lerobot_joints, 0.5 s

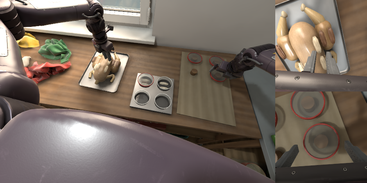R joints 87 33 -116 56 -45 -2 127, 700 -315 69, 41 -6 -91, -14 -99 0, 110. L joints 99 52 -118 77 -70 12 99, 541 368 122, 0 -4 -100, -28 -96 4, 22. Torso joints 750. Base. Camera 118 22 661, 44 16 -89, 34 -94 0
{"right_j1.pos": 86.7, "right_j2.pos": 33.3, "right_j3.pos": -116.3, "right_j4.pos": 56.3, "right_j5.pos": -44.5, "right_j6.pos": -1.6, "right_j7.pos": 126.6, "right_grip.pos": 100, "left_j1.pos": 99.4, "left_j2.pos": 51.7, "left_j3.pos": -117.9, "left_j4.pos": 76.9, "left_j5.pos": -69.7, "left_j6.pos": 12.3, "left_j7.pos": 99.3, "left_grip.pos": 20, "t1.pos": 749.8, "forward.pos": 0.0, "left.pos": 0.0, "turn_left.pos": 0.0}

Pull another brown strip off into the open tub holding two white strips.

{"right_j1.pos": 86.8, "right_j2.pos": 33.4, "right_j3.pos": -116.3, "right_j4.pos": 56.4, "right_j5.pos": -44.7, "right_j6.pos": -1.6, "right_j7.pos": 126.6, "right_grip.pos": 100, "left_j1.pos": 95.0, "left_j2.pos": 51.5, "left_j3.pos": -120.8, "left_j4.pos": 53.0, "left_j5.pos": -68.8, "left_j6.pos": 21.4, "left_j7.pos": 99.8, "left_grip.pos": 20, "t1.pos": 748.2, "forward.pos": 0.0, "left.pos": 0.1, "turn_left.pos": 0.0}
